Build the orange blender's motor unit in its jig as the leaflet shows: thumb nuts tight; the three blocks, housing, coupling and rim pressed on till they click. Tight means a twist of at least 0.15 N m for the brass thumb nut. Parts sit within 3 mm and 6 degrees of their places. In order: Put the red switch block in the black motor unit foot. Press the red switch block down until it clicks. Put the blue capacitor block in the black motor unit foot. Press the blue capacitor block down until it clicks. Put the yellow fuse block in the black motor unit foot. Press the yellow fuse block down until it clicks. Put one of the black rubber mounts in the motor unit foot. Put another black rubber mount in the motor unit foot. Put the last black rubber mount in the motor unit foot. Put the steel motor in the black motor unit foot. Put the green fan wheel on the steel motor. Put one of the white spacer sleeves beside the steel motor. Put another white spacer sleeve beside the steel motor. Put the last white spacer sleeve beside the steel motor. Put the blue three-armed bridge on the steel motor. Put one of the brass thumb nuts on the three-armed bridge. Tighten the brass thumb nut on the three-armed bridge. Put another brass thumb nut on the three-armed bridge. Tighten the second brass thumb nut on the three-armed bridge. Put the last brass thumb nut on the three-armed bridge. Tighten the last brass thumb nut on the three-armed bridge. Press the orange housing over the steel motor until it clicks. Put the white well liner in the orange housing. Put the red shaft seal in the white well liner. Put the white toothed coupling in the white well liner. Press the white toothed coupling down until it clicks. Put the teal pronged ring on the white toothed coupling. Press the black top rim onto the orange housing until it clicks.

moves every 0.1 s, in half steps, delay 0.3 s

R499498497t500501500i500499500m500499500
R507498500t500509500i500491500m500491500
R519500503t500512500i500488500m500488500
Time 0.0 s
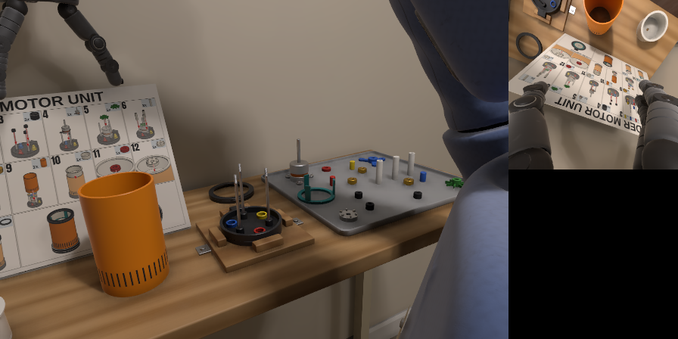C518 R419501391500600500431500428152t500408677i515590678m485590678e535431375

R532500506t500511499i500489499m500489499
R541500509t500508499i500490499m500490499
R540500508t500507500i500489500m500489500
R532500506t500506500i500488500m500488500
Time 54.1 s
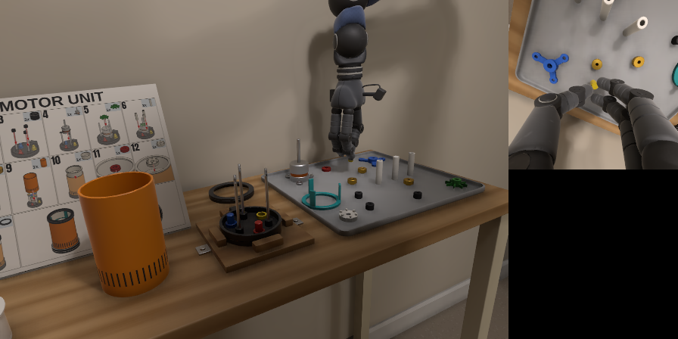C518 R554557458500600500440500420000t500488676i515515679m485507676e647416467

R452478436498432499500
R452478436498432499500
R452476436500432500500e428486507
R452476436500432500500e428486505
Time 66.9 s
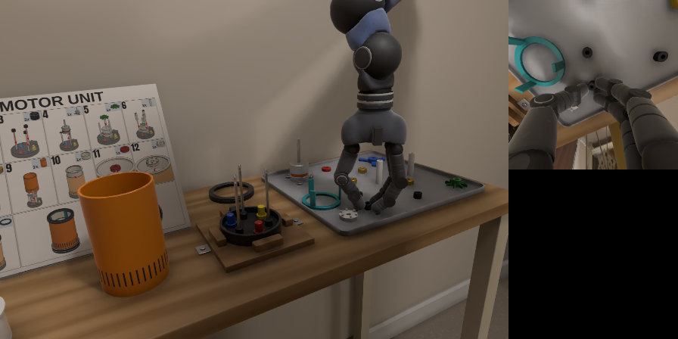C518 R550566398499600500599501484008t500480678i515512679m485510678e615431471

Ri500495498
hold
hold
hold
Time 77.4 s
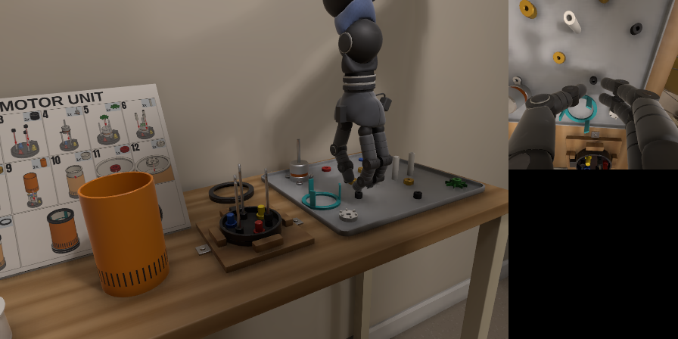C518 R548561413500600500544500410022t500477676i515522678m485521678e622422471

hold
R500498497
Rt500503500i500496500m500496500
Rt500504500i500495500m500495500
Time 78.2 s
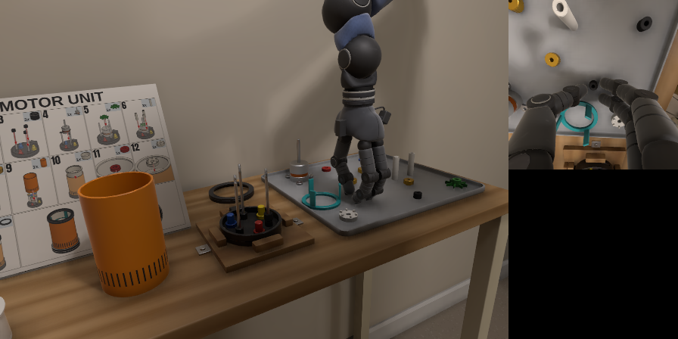C518 R548567413500600500544500410018t500480676i515519678m485520678e621425471

Rt500499500i500499500m500493499
R500500497t500499500m500494499
Ri500500499m500494500
Rt500502499i500497499m500500499
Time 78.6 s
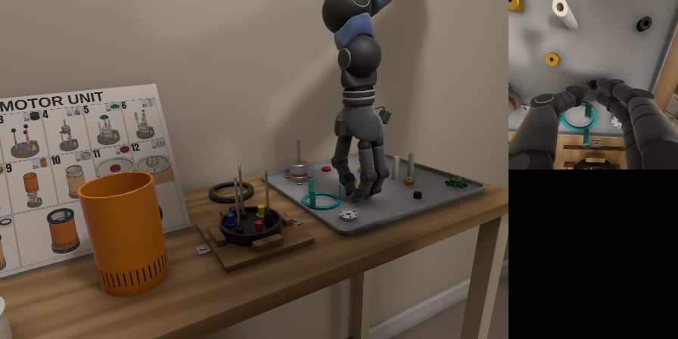C518 R548567413500600500544500410009t500483677i515515679m485514679e621425471

Rt500504499i500495499m500499499
hold
Ri500496499
hold
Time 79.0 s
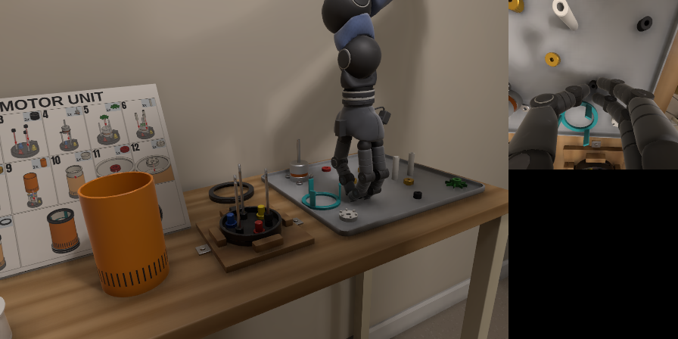C518 R548567413500600500543500410007t500483676i515515678m485509678e621425471

hold
hold
R500484497e509488501
R500466497e507476500
R498444496
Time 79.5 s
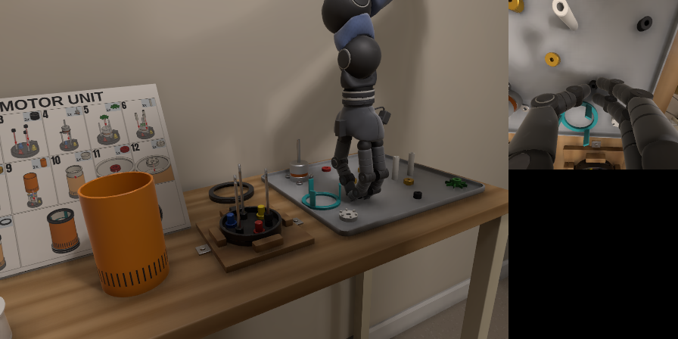C518 R548567413500600500543500410005t500484676i515514678m485508677e621425471

R496428492
R476426482500512500500
R454436472501524498500
R437452462501530498500e418474505
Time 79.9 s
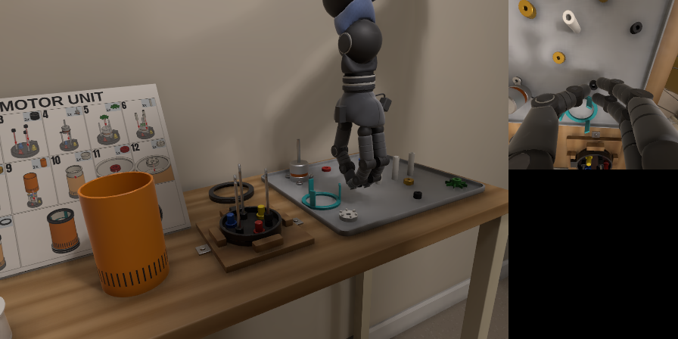C518 R547558413500600500543500410005t500484676i515514678m485508677e622421471

R426464456500534497500
R424470455500538497500
R426468456500538500500e411488493
R430468454500536500500
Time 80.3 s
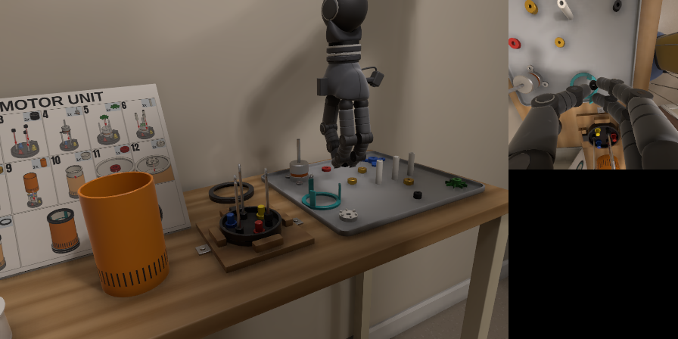C518 R537546407500600500526501403005t500484676i515514678m485508677e611414472

R428468453500536500500
R425470453500538500500
R424470455502538501500e416482479
R425468453502536501500
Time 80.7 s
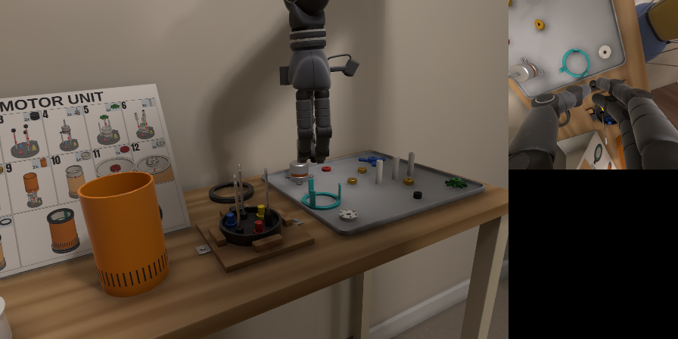C518 R520539397500600500497500400005t500484676i515514678m485508677e589411470

R425468453500536500500
R426468456499538502500e428482470
R428470456499538502500e424452465
R435478460500534500500e430456467
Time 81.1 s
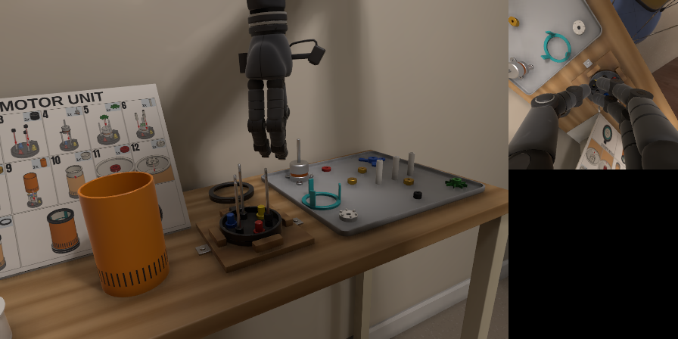C518 R505533389500600501472501404005t500484676i515514678m485508677e568407465

R447490467500530500500
R468510477500518500500
R485526489
R496518495500500503500
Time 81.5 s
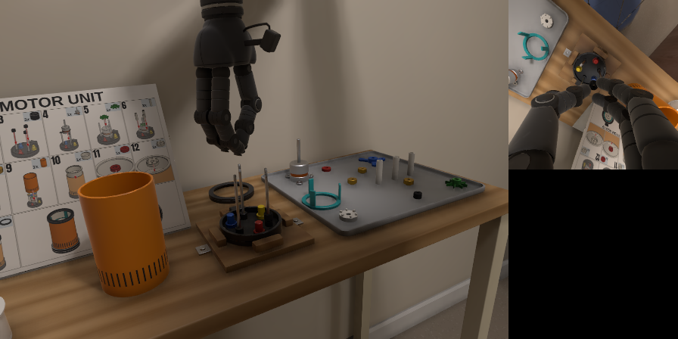C518 R488527379501600500444500417005t500484676i515514678m485508677e550399457

R500504497
hold
hold
hold
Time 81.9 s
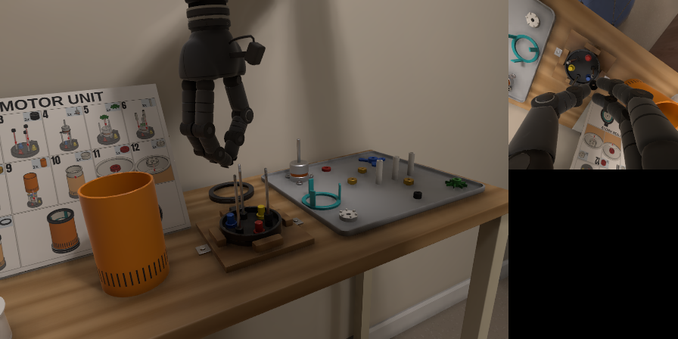C518 R485531377500600500440500420005t500484676i515514678m485508677e545403455

hold
hold
R506508495
R512516494
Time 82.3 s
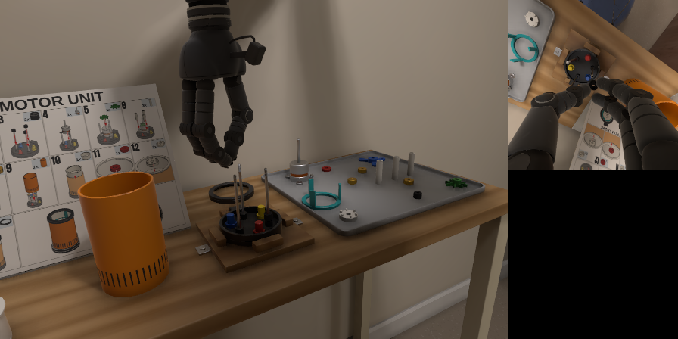C518 R485531377500600500440500420005t500484676i515514678m485508677e545403455

R511518495
R506514495
R504512495
R501510496
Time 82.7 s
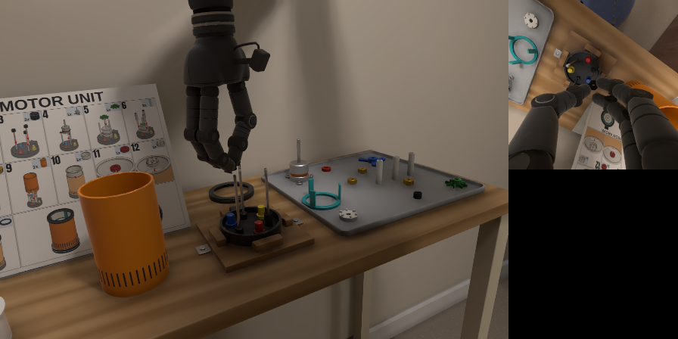C518 R486534376500600500440500420005t500484676i515514678m485508677e545404455

hold
R500500497
hold
hold
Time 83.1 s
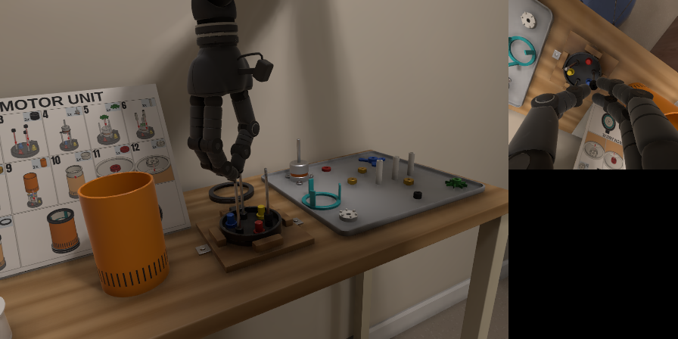C518 R487537376500600500440500420005t500484676i515514678m485508677e545407455

R501514496e498506499
R501532496
R500550497
R501562498
R501566498
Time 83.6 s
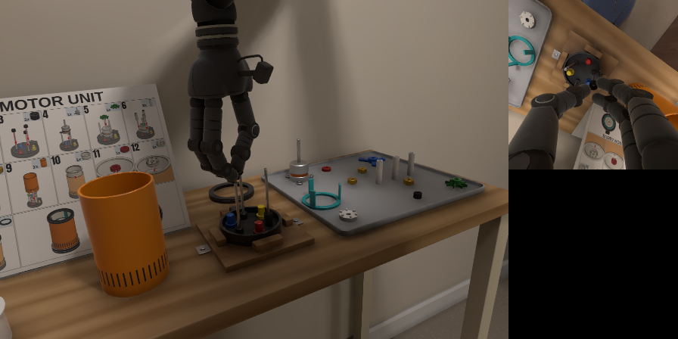C518 R487537376500600500440500420005t500484676i515514678m485508677e544408455

R501562498
R502546497e498532496
R501530496
R500514497
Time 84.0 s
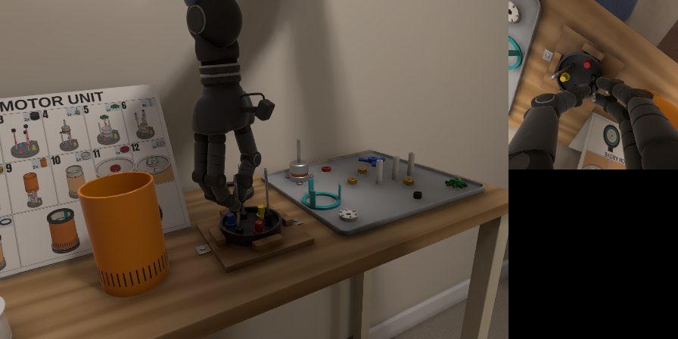C518 R487552376500600500440500420005t500484676i515514678m485508677e543418454

hold
hold
hold
Rt500501500i500497499
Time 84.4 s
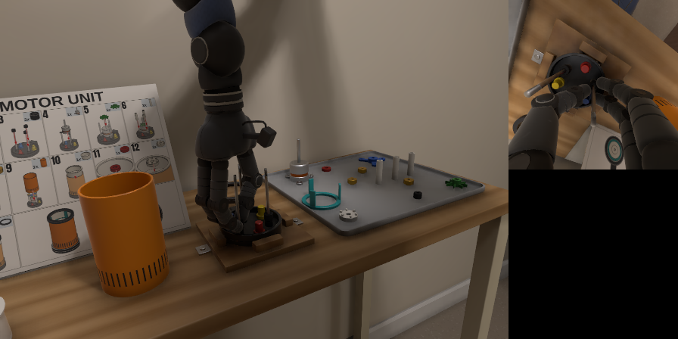C518 R487559376500600500440500420005t500485676i515515678m485508677e542423453

Rt500499500i500499500
Rt500498500i500502500m500502500
Rt500497500i500503500m500503500
Rt500496500i500505500m500505500
Rt500494500i500507500m500510500
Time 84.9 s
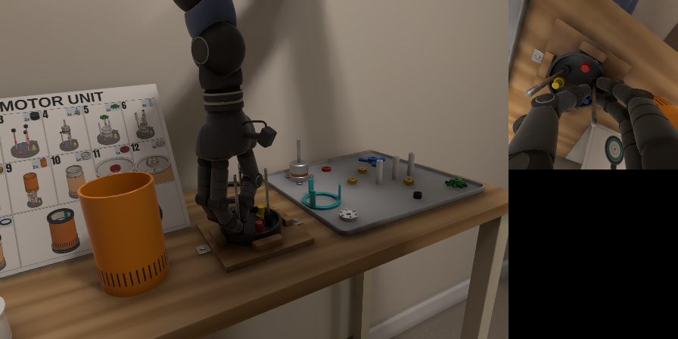C518 R487559376500600500440500420005t500484676i515515678m485508677e543423453

Rt500496500i500508500m500510501
Ri500508500m500509501
Ri500507501m500508502
Rm500507502
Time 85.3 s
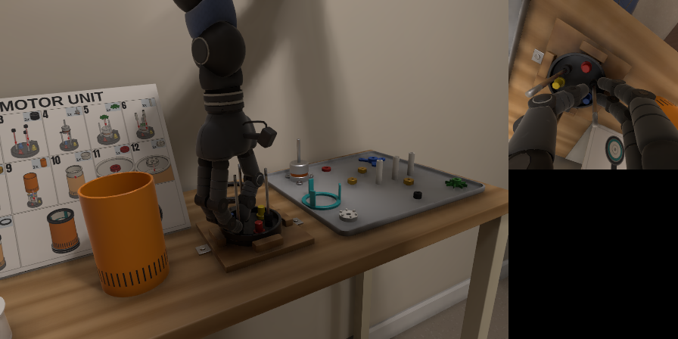C518 R487560376500600500440500420013t500480676i515517678m485513677e543423454

Rm500506502
Ri500503502m500506502
hold
Ri500502502
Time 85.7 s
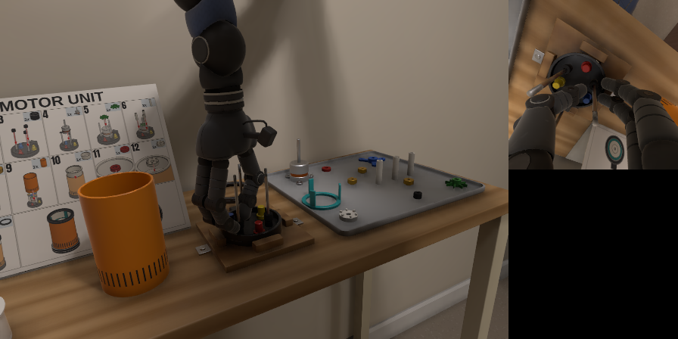C518 R487559376499600500440500420022t500478676i515523677m485521677e543423454

hold
R501492496i500501501
R501474496501500498500
R500446497i500499500m500498500
R498420496i500498499m500497499
R500402497m500496499
